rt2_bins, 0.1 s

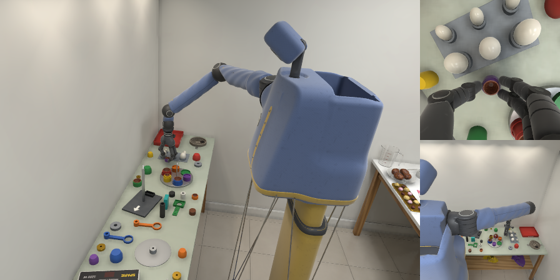R 638 -713 827, 1 0 -100, -85 52 -1, 32, tips 0 -27 176, 15 27 178, -15 27 178. Base. Camera 406 1218 1979, -3 -89 -46, -100 -1 8

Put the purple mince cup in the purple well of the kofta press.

0 123 130 144 128 128 126 226 128 128 128 128 128 128 128 128 128 128 128 128
